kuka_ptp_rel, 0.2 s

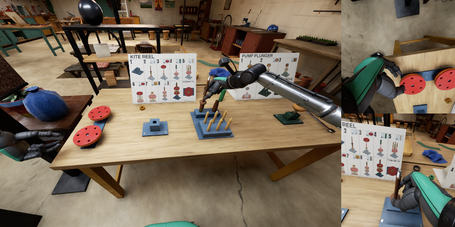R joints 77 60 -62 95 70 -52 56, 640 -231 929, 10 49 -87, 98 -21 -1, 17, tips 15 25 125, 15 69 125, 6 43 74, -10 40 66, -22 39 60. L joints 33 100 -40 101 -57 57 -67, 463 410 864, 46 -78 -42, 22 -36 91, 31, tips 15 -24 124, 23 -70 125, 6 -70 125, -10 -40 66, -21 -40 60. Torso joints 196. Base. Head -5 32. Camera 170 -8 1248, 73 -7 -68, -9 -100 2

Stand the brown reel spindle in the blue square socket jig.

R: PTP_REL {A1 0.03, A2 -0.08, A3 0.02, A4 0.04, A5 -0.09, A6 -0.09, A7 0.12}
R: GRIP(16.6)
L: PTP_REL {A1 0.01, A2 -0.08, A3 0.06, A4 -0.10, A5 -0.04, A6 0.10, A7 0.00}
L: GRIP(32.4)
L: SET_little({little_x -0.2, little_y 1.1, little_z -0.1})
